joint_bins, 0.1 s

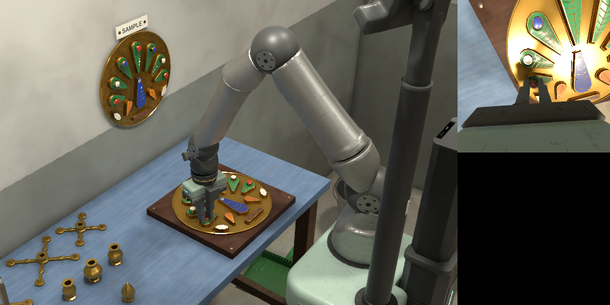R joints -20 32 -12 123 14 27 14, 455 75 50, 0 0 -100, -27 -96 0, 16. Torso joints 486. Camera -382 1093 1124, 50 -67 -55, -80 -60 0

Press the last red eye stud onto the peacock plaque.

128 129 128 128 128 127 128 0 128
